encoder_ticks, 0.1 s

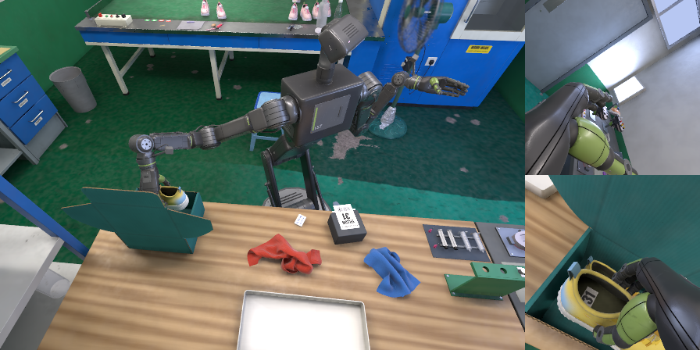R joints -43 46 97 79 72 -102 -27, 68 -700 185, -2 24 -97, 87 -47 -13, 57, tips 16 10 124, 21 82 125, 4 82 126, -13 84 122, -27 80 109. L joints -11 14 95 143 77 -66 74, 219 507 410, 97 -21 15, -20 -98 -4, 96, tips 15 12 123, 21 -106 124, 4 -106 125, -13 -107 122, -28 -104 102. Torso joints 461. Base. Camera 776 -607 1045, -58 26 -77, 42 91 0
1560,2572,3156,2950,2869,886,1743,57,16,10,124,21,82,125,4,82,126,-13,84,122,-27,80,109,1921,2207,3131,3676,2924,1294,2896,96,15,12,123,21,-106,124,4,-106,125,-13,-107,122,-28,-104,102,461,0,0,2048

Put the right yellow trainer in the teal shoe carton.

1588,2540,3105,2942,2853,933,1714,42,16,33,121,21,69,124,4,73,124,-12,82,121,-27,80,109,1922,2207,3131,3676,2924,1294,2895,96,15,12,123,21,-106,124,4,-106,125,-13,-107,122,-28,-104,102,461,0,0,2048
